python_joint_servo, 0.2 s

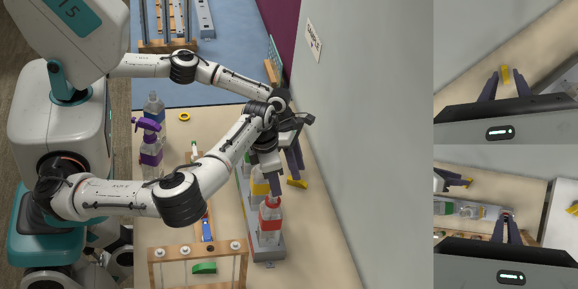R joints 117 31 -109 90 101 -78 55, 553 -156 256, 24 0 -97, 0 -100 0, 10. L joints 82 9 -95 37 97 -58 -3, 697 78 61, 28 -26 -92, -50 -86 9, 42. Torso joints 294. Base. Camera 268 -1012 1241, 11 72 -68, 99 -13 2
right.servo_j([2.044, 0.549, -1.900, 1.563, 1.770, -1.365, 0.962])
right.gripper.move(0.010)
left.servo_j([1.433, 0.151, -1.666, 0.643, 1.694, -1.015, -0.047])
left.gripper.move(0.042)
torso.move(0.294)
base.move(0.000, 0.000, 0.000)

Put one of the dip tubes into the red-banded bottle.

right.servo_j([2.032, 0.554, -1.903, 1.572, 1.758, -1.354, 0.969])
right.gripper.move(0.000)
left.servo_j([1.432, 0.150, -1.665, 0.639, 1.694, -1.016, -0.049])
